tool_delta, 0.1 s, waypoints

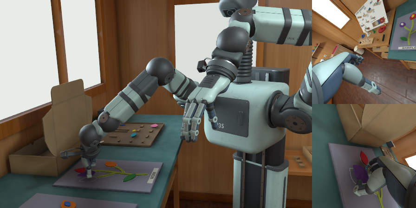R -255 448 945, -1 100 3, -31 -3 95, 22, tips 13 15 90, 13 63 92, 6 36 56, -8 35 50. L 88 184 583, 0 100 0, 72 0 69, 81, tips 13 10 103, 18 -89 104, 3 -89 105, -11 -90 102. Base. Camera 475, -1 21 98, 100 3 0

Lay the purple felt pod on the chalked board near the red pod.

R496499512500500500485t500502499i500497499m500500501r500500500 L501500500500500500500 B500500500
